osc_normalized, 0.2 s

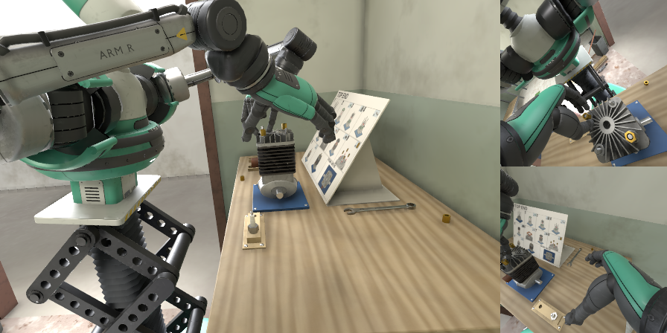R 419 -204 251, -8 57 -82, 99 15 0, 96, tips 15 -17 120, 21 111 121, 4 111 122, -13 112 119, -28 109 99. L 387 67 211, 0 -1 -100, 100 3 0, 21, tips 19 -29 124, 23 -64 125, 6 -65 125, -10 -40 64, -22 -39 59. Base. Camera 374 -680 347, -4 95 -30, 100 1 -9

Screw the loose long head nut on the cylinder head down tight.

[0.000, 0.000, 0.000, 0.000, 0.000, 0.000, -1.00, 0.000, 0.000, 0.000, 0.000, 0.000, 0.000, 0.000, 0.000, 0.000, 0.000, 0.000, 0.000, 0.000, 0.000, 0.000, 0.004, -0.003, 0.001, 0.001, 0.007, -0.008, 0.36, -0.020, -0.006, -0.001, 0.000, 0.000, 0.000, -0.001, 0.011, 0.000, 0.000, 0.002, 0.011, 0.000, 0.000, 0.000, 0.001, 0.000, -0.001]
